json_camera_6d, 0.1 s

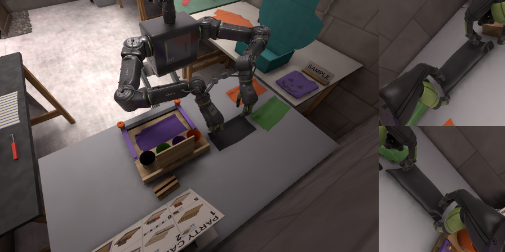R 110 -1 802, -3 55 84, 73 58 -35, 40, tips 15 19 125, 24 74 126, 6 75 126, -10 41 66, -22 39 59. L 260 -84 860, -3 54 84, -32 -80 51, 40, tips 15 -19 125, 23 -74 126, 6 -74 125, -10 -40 66, -22 -39 60. Base. Camera 725, 1 -56 -83
{"right": {"position": [0.110, -0.001, 0.802], "rotation": [0.683, -0.598, 0.420, 0.730, 0.584, -0.354], "gripper": 0.040, "thumb": [0.015, 0.019, 0.125], "index": [0.024, 0.074, 0.126], "middle": [0.006, 0.075, 0.126], "ring": [-0.010, 0.041, 0.066], "little": [-0.022, 0.039, 0.059]}, "left": {"position": [0.260, -0.084, 0.860], "rotation": [-0.945, 0.258, -0.200, -0.325, -0.799, 0.506], "gripper": 0.040, "thumb": [0.015, -0.019, 0.125], "index": [0.023, -0.074, 0.126], "middle": [0.006, -0.074, 0.125], "ring": [-0.010, -0.040, 0.066], "little": [-0.022, -0.039, 0.060]}, "base": [0.000, 0.000, 0.000]}

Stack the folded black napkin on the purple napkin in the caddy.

{"right": {"position": [0.116, 0.015, 0.811], "rotation": [0.683, -0.598, 0.420, 0.730, 0.582, -0.358], "gripper": 0.040, "thumb": [0.015, 0.019, 0.125], "index": [0.024, 0.074, 0.126], "middle": [0.006, 0.075, 0.126], "ring": [-0.010, 0.041, 0.066], "little": [-0.022, 0.039, 0.059]}, "left": {"position": [0.266, -0.069, 0.868], "rotation": [-0.944, 0.261, -0.203, -0.329, -0.798, 0.504], "gripper": 0.040, "thumb": [0.015, -0.019, 0.125], "index": [0.023, -0.074, 0.126], "middle": [0.006, -0.074, 0.125], "ring": [-0.010, -0.040, 0.066], "little": [-0.021, -0.039, 0.060]}, "base": [0.000, 0.000, 0.000]}
